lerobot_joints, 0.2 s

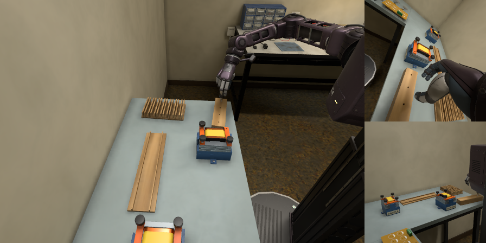R joints 83 58 -95 102 111 -52 -47, 465 -153 161, 0 0 -100, 17 99 0, 38, tips 13 14 104, 20 65 105, 5 65 105, -8 34 56, -18 33 51. Torso joints 751. Base. Camera 382 652 662, 25 -71 -66, -94 -34 1
{"j1.pos": 83.1, "j2.pos": 57.9, "j3.pos": -94.9, "j4.pos": 101.6, "j5.pos": 110.8, "j6.pos": -51.8, "j7.pos": -47.1, "grip.pos": 47, "thumb_x.pos": 12.7, "thumb_y.pos": 14.2, "thumb_z.pos": 104.2, "index_x.pos": 19.8, "index_y.pos": 64.8, "index_z.pos": 105.1, "middle_x.pos": 5.4, "middle_y.pos": 64.7, "middle_z.pos": 105.1, "ring_x.pos": -8.3, "ring_y.pos": 33.9, "ring_z.pos": 55.8, "little_x.pos": -18.0, "little_y.pos": 32.9, "little_z.pos": 50.5, "t1.pos": 750.6, "forward.pos": 0.0, "left.pos": 0.0, "turn_left.pos": 0.0}

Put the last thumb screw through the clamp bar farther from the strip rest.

{"j1.pos": 82.1, "j2.pos": 61.7, "j3.pos": -95.3, "j4.pos": 95.4, "j5.pos": 114.5, "j6.pos": -52.2, "j7.pos": -53.4, "grip.pos": 48, "thumb_x.pos": 12.9, "thumb_y.pos": 13.4, "thumb_z.pos": 104.3, "index_x.pos": 19.8, "index_y.pos": 64.8, "index_z.pos": 105.1, "middle_x.pos": 5.4, "middle_y.pos": 64.2, "middle_z.pos": 104.9, "ring_x.pos": -8.4, "ring_y.pos": 34.0, "ring_z.pos": 55.8, "little_x.pos": -18.0, "little_y.pos": 32.9, "little_z.pos": 50.8, "t1.pos": 749.0, "forward.pos": -0.1, "left.pos": 0.0, "turn_left.pos": 0.0}
